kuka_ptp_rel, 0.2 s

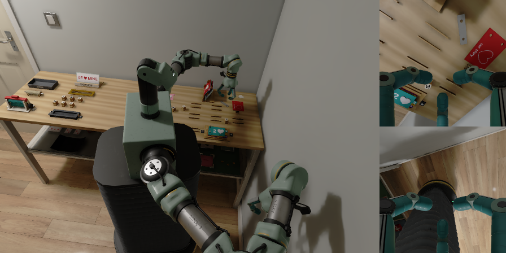R joints 111 66 -94 119 -117 122 -17, 394 -332 231, 0 0 -100, -87 -49 -1, 36, tips 0 -26 133, 23 13 133, -23 13 133. L joints 90 66 -88 83 -126 111 30, 493 485 125, 0 -1 -100, 65 76 -1, 35, tips 0 26 133, 22 -13 133, -22 -13 133. Torso joints 334. Base. Camera 47 -649 990, 14 71 -69, 99 -14 5

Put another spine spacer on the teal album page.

R: GRIP(36.7)
L: PTP_REL {A1 -1.65, A2 -2.66, A3 -1.11, A4 -12.31, A5 2.24, A6 -3.95, A7 -15.80}
L: GRIP(34.9)
